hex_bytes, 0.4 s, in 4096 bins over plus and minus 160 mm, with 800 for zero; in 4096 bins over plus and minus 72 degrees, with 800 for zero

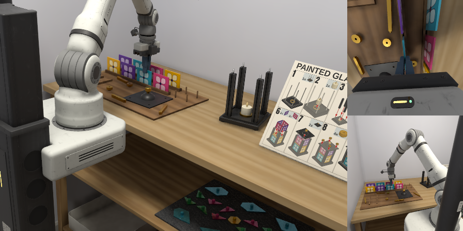R -86 544 1756, 0 100 0, 67 0 74, 3. Base. Camera 626, 2 39 92, 100 -6 0

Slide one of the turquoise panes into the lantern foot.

805806545800800800FFF800800800
